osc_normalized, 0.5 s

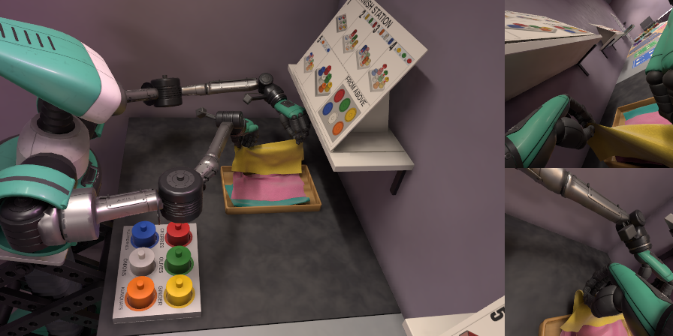R 537 275 884, 7 13 -99, 48 87 14, 0, tips 15 47 121, 20 58 125, 4 59 124, -13 55 122, -28 57 109. L 723 262 918, 31 -45 -84, -45 71 -55, 0, tips 14 -45 122, 21 -56 126, 4 -56 124, -13 -52 122, -27 -54 109. Base. Camera 390 -809 1694, 14 76 -64, 99 -10 10

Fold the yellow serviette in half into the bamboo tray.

[-0.003, -0.084, -0.002, 0.000, 0.000, 0.000, 1.00, 0.000, 0.000, 0.000, 0.000, 0.000, 0.000, 0.000, 0.000, 0.000, 0.000, 0.000, 0.000, 0.000, 0.000, 0.000, -0.001, -0.075, 0.007, 0.000, 0.000, 0.000, 1.00, 0.000, 0.000, 0.000, 0.000, 0.000, 0.000, 0.000, 0.000, 0.000, 0.000, 0.000, 0.000, 0.000, 0.000, 0.000, 0.000, 0.000, 0.000]
